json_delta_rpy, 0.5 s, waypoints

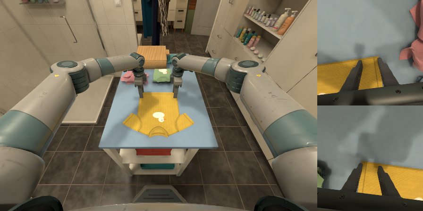R 759 -117 18, 0 0 -100, -100 0 0, 44. L 758 121 19, 0 0 -100, 100 0 0, 44. Base. Head 0 50. Camera 135 0 636, 64 0 -77, 0 -100 0

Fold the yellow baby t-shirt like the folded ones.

{"right": {"position": {"x": 0.5, "y": -1.8, "z": -3.8}}, "left": {"position": {"x": -0.1, "y": 0.5, "z": -4.2}}, "base": {"forward": 0.0, "left": -0.1, "turn_left": 0.0}, "head": {"pan": -0.1, "tilt": 0.0}}
